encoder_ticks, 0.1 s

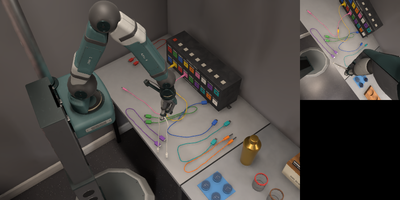R joints 26 18 137 22 -45, 329 -148 333, -52 -21 -82, 79 24 -57, 0, tips 15 44 125, 16 53 126, 7 45 64. Torso joints 929. Base. Camera -37 -884 1497, 24 57 -78, 89 -46 -6
2348,2253,3601,2297,1537,0,15,44,125,16,53,126,7,45,64,929,0,0,2048

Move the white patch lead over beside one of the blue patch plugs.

2340,2263,3605,2268,1536,0,16,55,122,18,44,123,7,44,64,929,0,0,2048
